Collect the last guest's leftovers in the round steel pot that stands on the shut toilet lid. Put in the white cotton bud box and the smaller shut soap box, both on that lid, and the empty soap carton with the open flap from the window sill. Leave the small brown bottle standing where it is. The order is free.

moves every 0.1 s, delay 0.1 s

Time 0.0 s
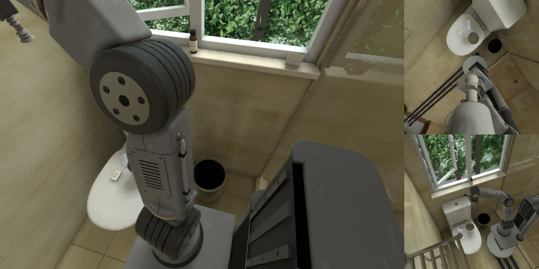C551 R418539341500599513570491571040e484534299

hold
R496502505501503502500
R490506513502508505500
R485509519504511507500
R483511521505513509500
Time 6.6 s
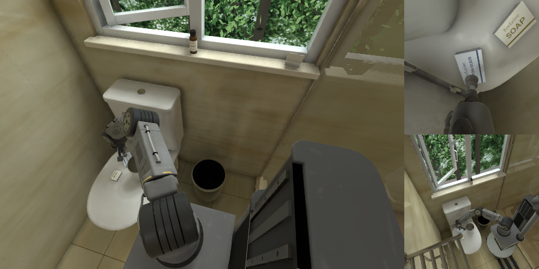C551 R393719388500600500417500444040e450613354

Re501499500
Re502500500
Re503501500
R500499500e503503501
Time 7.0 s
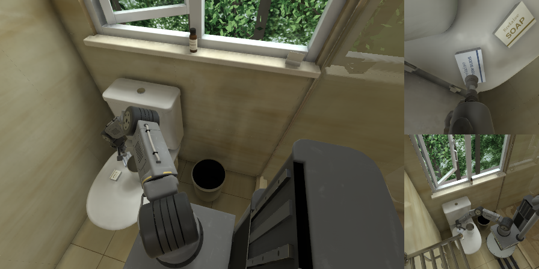C551 R393716388500600500417500444040e451610354

Re504503500
Re504504500
Re504504500
Re504504500
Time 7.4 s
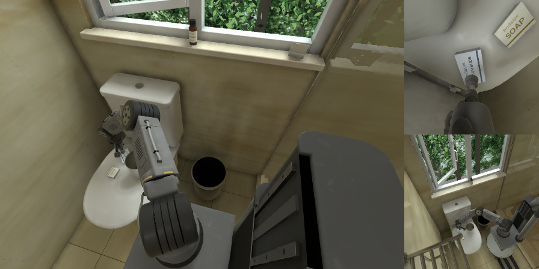C551 R393708388500600500417500444040e452604354

R500501500e503505499
Re502505499
hold
R500500500e501502500
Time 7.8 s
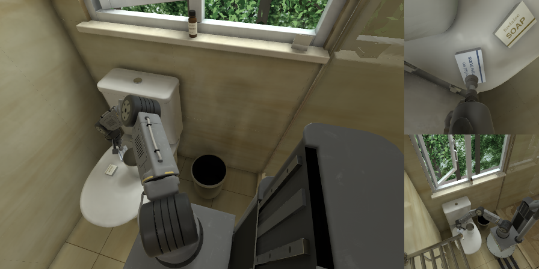C551 R393702388500600500417500444040e453600353

hold
hold
hold
hold
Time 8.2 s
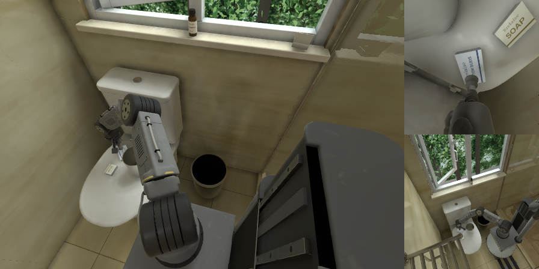C551 R393701388500600500417500444040e454599353

hold
R500508500500500500460e502508502
R500516499e503516504
R500518500e501517503
R500516500
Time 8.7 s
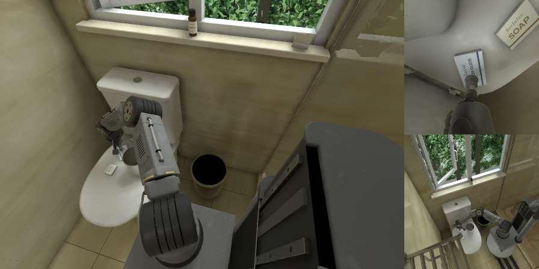C551 R393706388500600500417500444040e454605354

R500514500500501500500
R500510500
hold
hold
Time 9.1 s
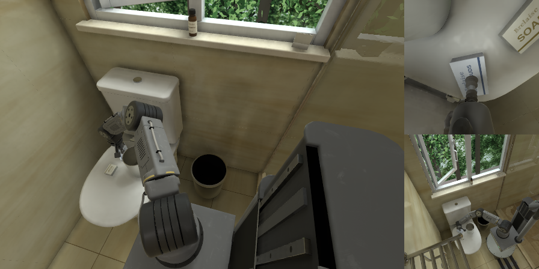C551 R393710388500600500417500444000e453608355

R500494500
R500484500
R500469500
R501458500
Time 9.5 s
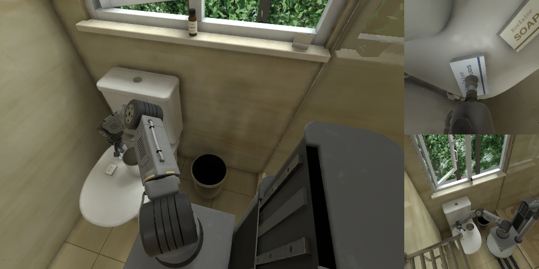C551 R393706388500600500417500444000e455602354

R502452498
R503451497e518472499
R506452495
R512456492
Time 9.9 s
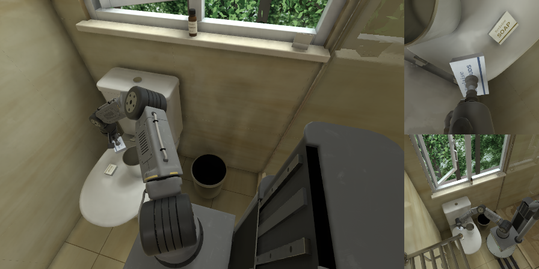C551 R394685387500600500417500444000e463589353

R518465486e526473495
R523476482e530479496
R529489478
R534498474
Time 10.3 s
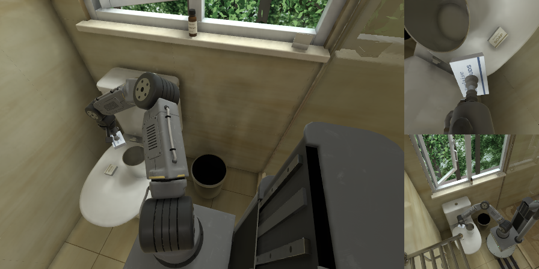C551 R403671380500600500417500444000e475577351

R537502471
R537503472
R529503478
R520502485
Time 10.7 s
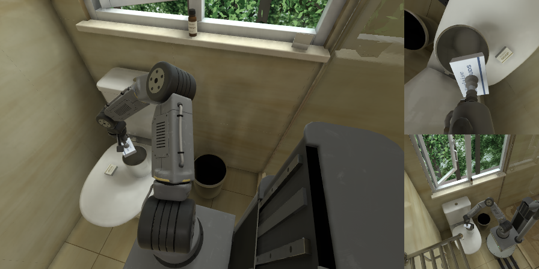C551 R418672368500600500417500444000e485568346

R510501492
hold
R500500500
hold
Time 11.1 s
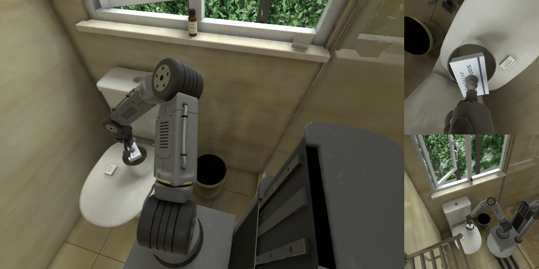C551 R422672365500600500417500444000e487567345

R500502500
R500511501
R500522501
R500529501
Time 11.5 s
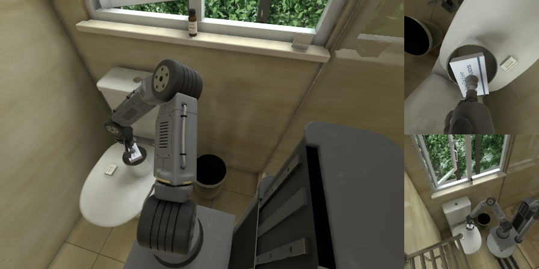C551 R422677365500600500417500444000e485570347

R500533501e497526515
R500535500e498529516
R500535500
R499535500
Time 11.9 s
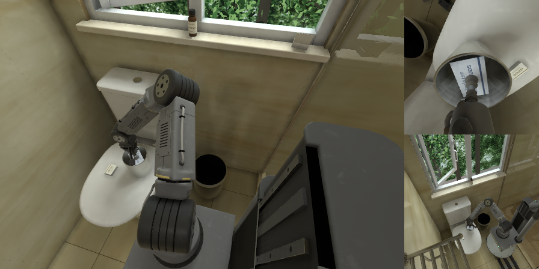C551 R422692365500600500417500444000e483581353

R500534500
R500531500
R501527500
R500520499
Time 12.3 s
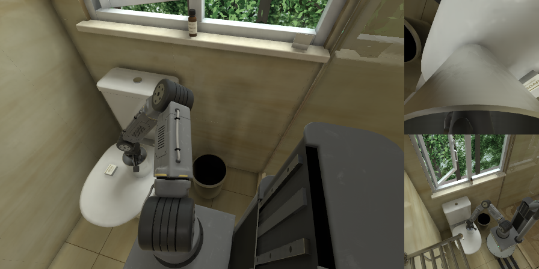C551 R422706365500600500417500444000e479591356

R500513500
hold
R500501500
hold
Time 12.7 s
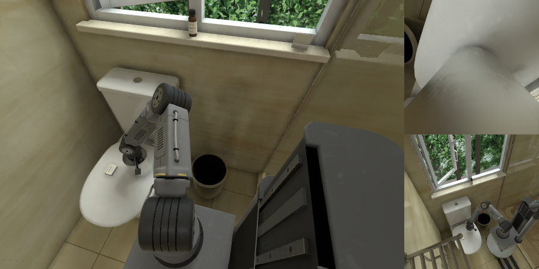C551 R422710366500600500417500444000e478593357

hold
R500501500500500500530
hold
hold
hold
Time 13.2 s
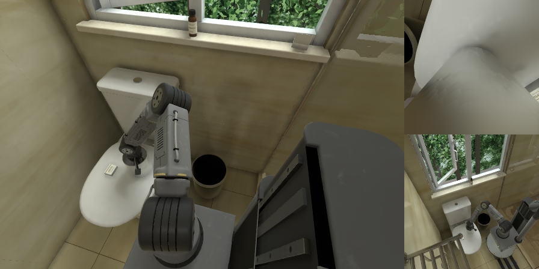C551 R422710366500600500417500444040e478593357

hold
hold
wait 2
R500489500
R500477500
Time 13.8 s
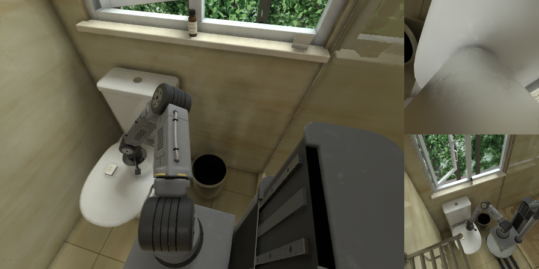C551 R422709365500600500417500444040e478592357

R500464500
R500454499e521476491
R500449500e524476490
R499449501e518474487
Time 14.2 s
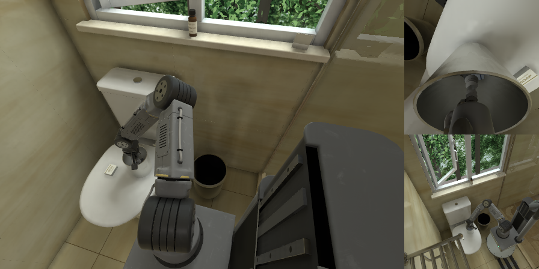C551 R422692365500600500417500444040e486581353

R493453499
R486459498
R473469498
R461479497
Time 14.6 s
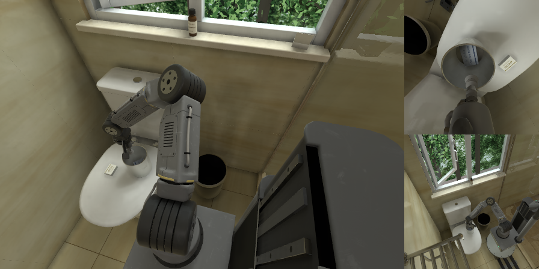C551 R417672365500600500417500444040e486572348

R454491495
R451501495
R454514496
R460526496
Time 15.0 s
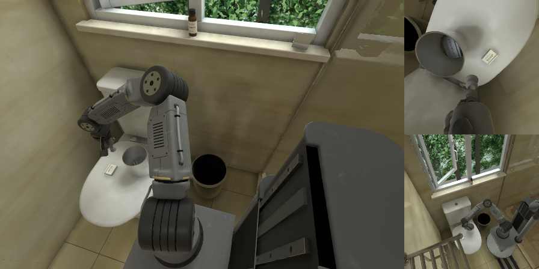C551 R397669363500600500417500444040e470579351

R469537497
R478545498
R487549499
R492548500e481528502
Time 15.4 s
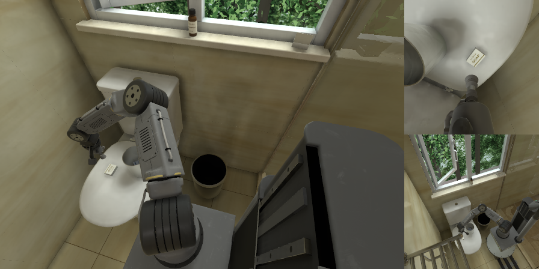C551 R385687362500600500417500444040e457593353

R496538500e485520500
R499527500
R500514500
hold
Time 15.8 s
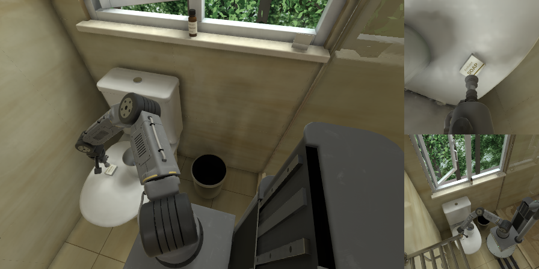C551 R383702362500600500417500444040e453600353

hold
hold
R500507500500499500460
R500515500
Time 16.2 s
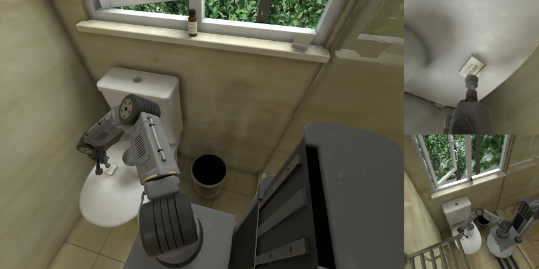C551 R383704362500600500417500444040e452601353

R499517499
R499515500
R500513500
R500509500
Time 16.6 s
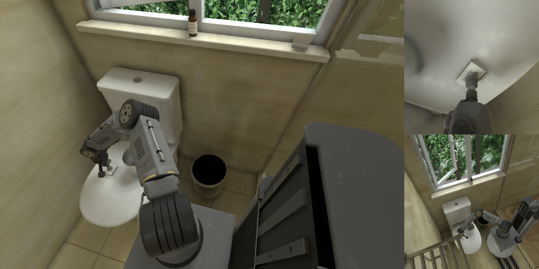C551 R383710362500600500417500444000e451606353

R500504500
hold
hold
R500492500
R500480500
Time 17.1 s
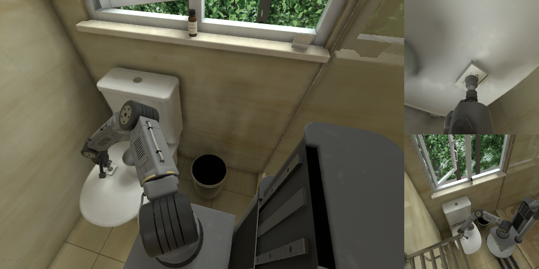C551 R383710362500600500417500444000e451605353

R501465500
R501453500
R505448500
R511449501
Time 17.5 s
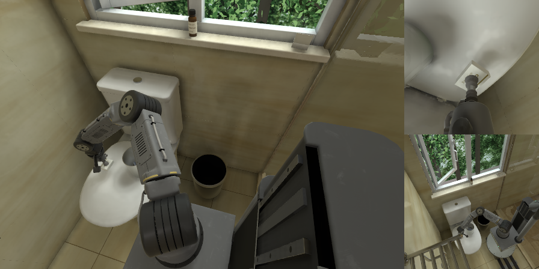C551 R384691362500600500417500444000e456593353

R521454502
R531460503
R541471504
R549483504
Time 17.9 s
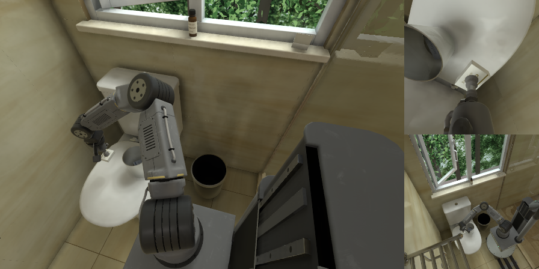C551 R397674363500600500417500444000e471578351

R552493505
R550499505
R540501504
R529501502
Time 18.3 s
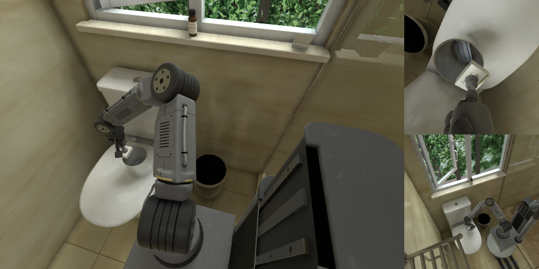C551 R418672365500600500417500444000e487571348

R515501501
hold
hold
hold
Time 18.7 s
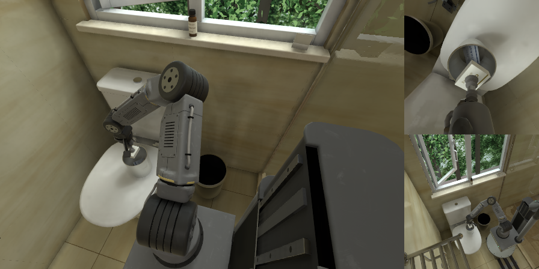C551 R422672365500600500417500444000e490571347

R500511501
R500523501
R499534501
R499541500
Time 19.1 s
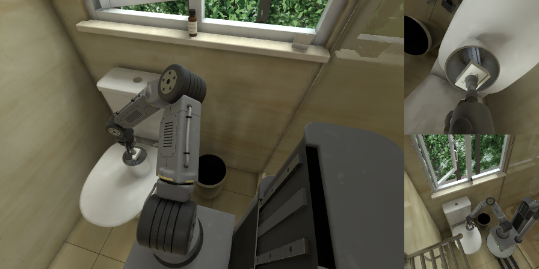C551 R422681365500600500417500444000e487576350

R500544500
R501543500
R500535500
R500526500
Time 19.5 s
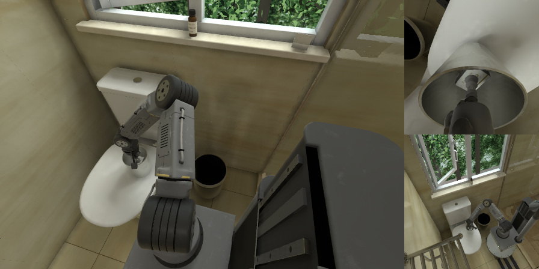C551 R422700365500600500417500444000e482587355

R500518500
R500511500
R500505500
hold
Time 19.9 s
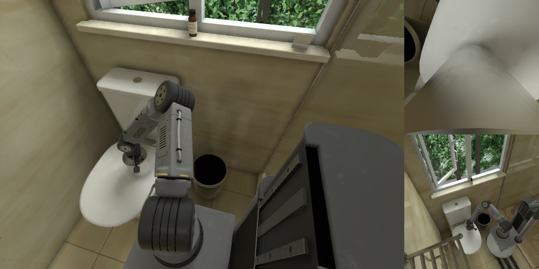C551 R422705365500600500417500444000e480591357

hold
R500501500500500500530
hold
hold
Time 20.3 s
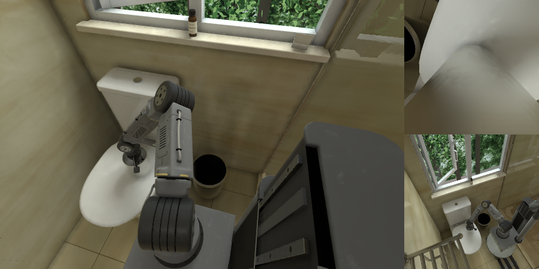C551 R422705365500600500417500444000e480591357

hold
R500500500
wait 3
R500499500
R500496500e497493499
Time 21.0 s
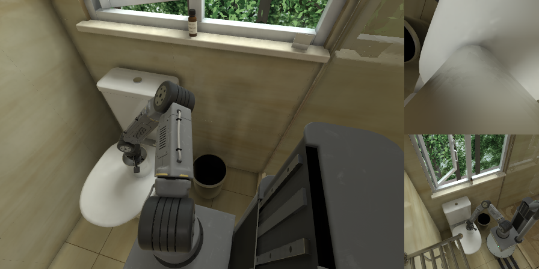C551 R422705365500600500417500444040e481591356

R500491500e497489499
R500487500e499486500
R500483500e500483500
R500479500e500480500
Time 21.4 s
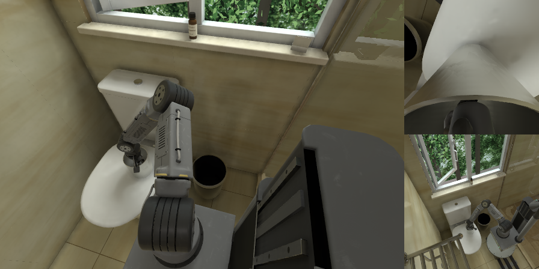C551 R422705365500600500417500444040e480589356

R500476500e501477499
R500476500e501478499
R500479500e501480500
R500479500e500480500
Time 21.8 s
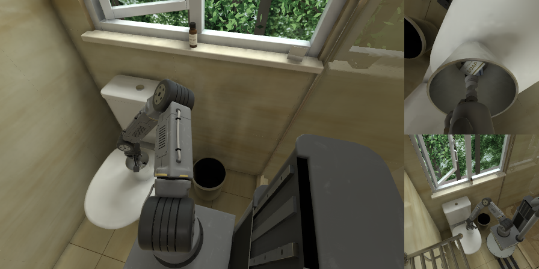C551 R422703365500600500417500444040e480588356

R500481500e499480500
R500481500e499481500
R500481500e500481500
R500482500e500482500
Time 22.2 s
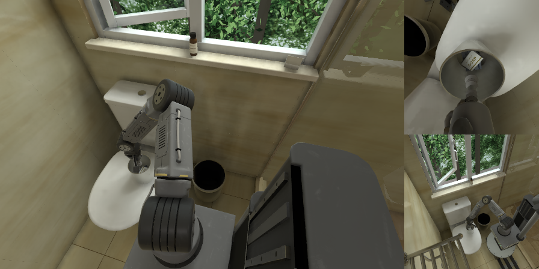C551 R422703365500600500417500444040e480588356

R500482500e500482500
R500482500e500482500
R500482500e500482500
R500482500e500482500
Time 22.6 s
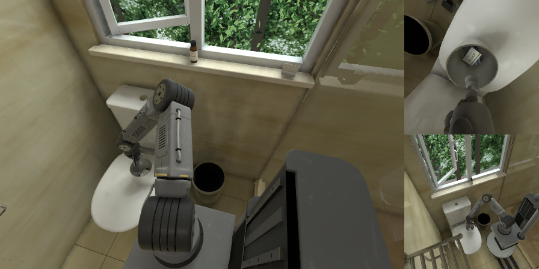C551 R422703365500600500417500444040e480588356

R500481500e500482500
R500482500e500482500
R500484500e499483501
R500481500e500481501
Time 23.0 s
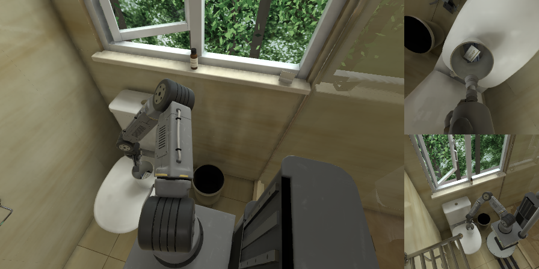C551 R422703365500600500417500444040e480588356

R500479500e500479500
R500480500e500480500
R500479500e500479500
R500479500e500479500
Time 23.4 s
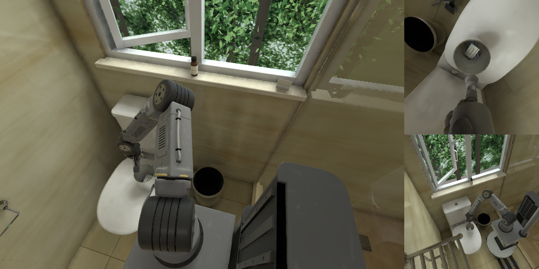C551 R422703365500600500417500444040e480588356

R500480500e499480500
R500480500e500480500
R500480500e500480500
R500482500e499481500
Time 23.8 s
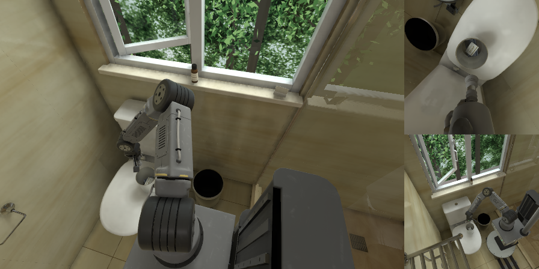C551 R422703365500600500417500444040e480588356

R500485500e499484501
R500489500e499488501
R500494500e499493501
hold
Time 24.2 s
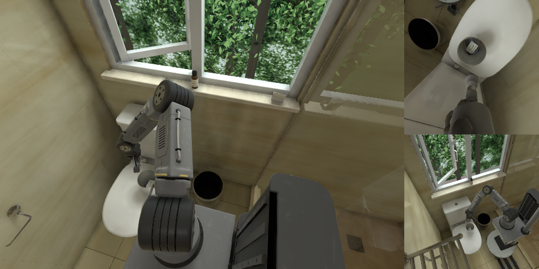C551 R422705365500600500417500444040e480590356

hold
hold
hold
R499491504505504502500e505493498
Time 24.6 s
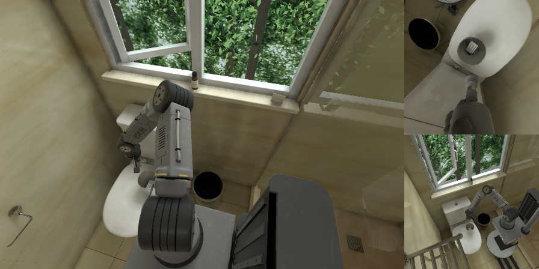C551 R422705365500600500417500444040e480591356

R498482507510507505500e510487496
R498477509512508507500e514483494
R498476510513508507500e516486494
R499476510513509508500e520490495
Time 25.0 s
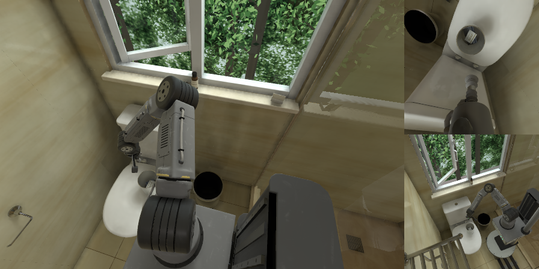C551 R421696369492598518411501454040e485584354

R500475511512509509500e522491495
R500473511512509510500e520491494
R500473511512510510500
R502472512511510510500
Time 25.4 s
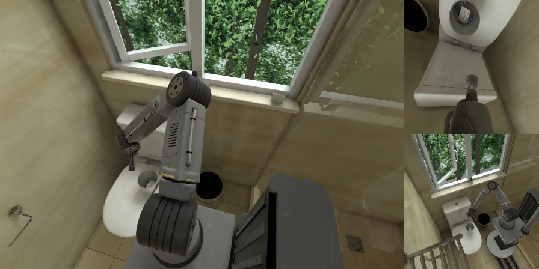C551 R421685374482591537406495467040e494580352

R503472512510509510500
R504471512510509511500
R506470513510510511500
R508468514509510512500e522492489
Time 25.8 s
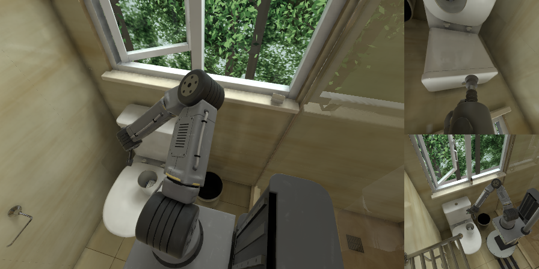C551 R423672379475581554404484479040e504577348

R509467514508510512500
R510467514508510512500
R513466515507510512500
R516463516506511513500e526492482
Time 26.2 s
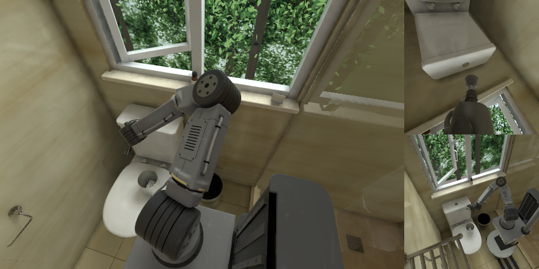C551 R428657386471568567406468491040e514574342

R518462516505511513500e525490480
R521461516504511512500
R525460517503512511500
R527460517501513510500
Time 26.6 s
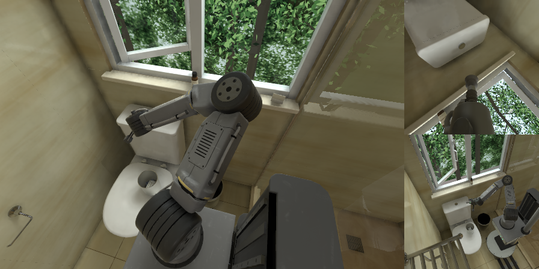C551 R437639393472559576413451505040e525570332

R527462516499513509500e514484473
R522470513499510507500e508485478
R515479509499507505500
R507490505
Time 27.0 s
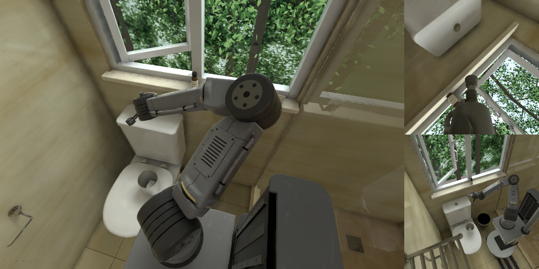C551 R447626398477557579421442519040e530564322

R502497502
hold
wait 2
B500500495
B500500485
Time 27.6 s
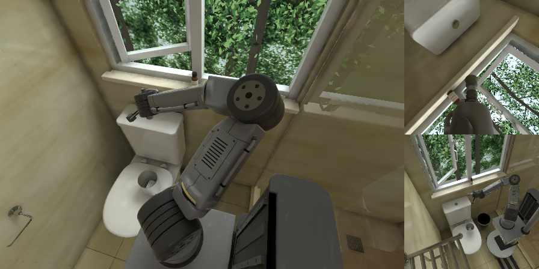C551 R447625399478557579421442520040e530563322

B500500474
B500500464
B500500455
B500500446
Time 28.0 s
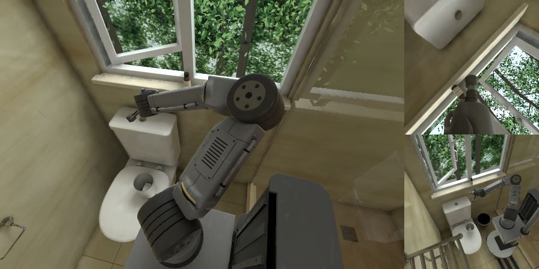C551 R447625399478557579421442520040e531563321

B500500439
B500500432
B500500428
B500500424
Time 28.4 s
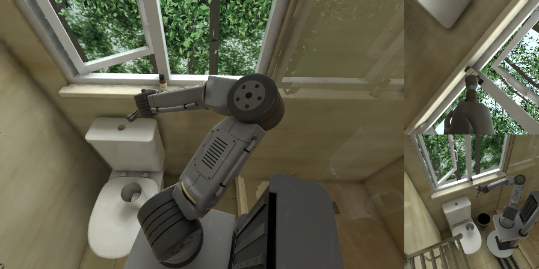C551 R447625399477557579421442520040e531563321

B500500423
B500500422
B500500423
B500500426
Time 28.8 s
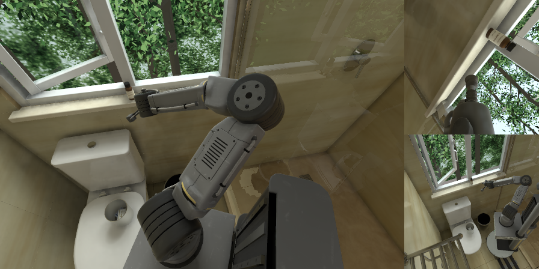C551 R447625399477557579421442520040e531563321

B500500430
B500500435
B500500441
B500500449
